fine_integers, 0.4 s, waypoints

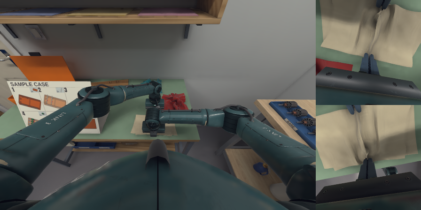R 393 21 14, 14 0 -99, -2 -100 -1, 2. L 524 19 14, -14 1 -99, 1 100 1, 3. Base. Head 0 48. Camera 107 0 576, 67 0 -74, 0 -100 0
39267,2074,1442,-31289,273,-2227,180,52441,1865,1390,-161,-30004,-126,320,0,0,0,-1,8369

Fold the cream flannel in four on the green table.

39268,2074,1342,-31289,274,-2227,4180,52372,1900,1288,-163,-29964,-137,4220,4,18,0,9,8369
